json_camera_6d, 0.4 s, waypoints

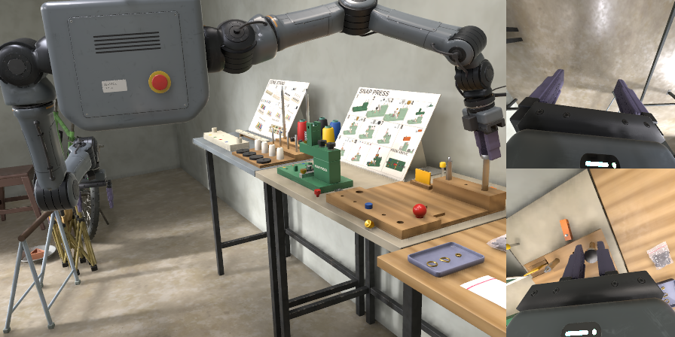R 607 -40 1187, 33 90 29, 16 25 -96, 26. L -545 130 1605, 7 96 26, -98 12 -16, 94. Base. Camera 1268, -7 -96 -26
{"right": {"position": [0.607, -0.040, 1.187], "rotation": [0.931, -0.359, 0.063, 0.160, 0.248, -0.955], "gripper": 0.026}, "left": {"position": [-0.545, 0.130, 1.605], "rotation": [0.185, 0.247, -0.951, -0.980, 0.117, -0.160], "gripper": 0.094}, "base": [0.000, 0.000, 0.000]}

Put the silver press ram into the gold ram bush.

{"right": {"position": [0.584, -0.083, 1.196], "rotation": [0.916, -0.377, 0.139, 0.244, 0.246, -0.938], "gripper": 0.000}, "left": {"position": [-0.545, 0.129, 1.604], "rotation": [0.185, 0.247, -0.951, -0.980, 0.117, -0.160], "gripper": 0.094}, "base": [0.000, 0.000, 0.000]}
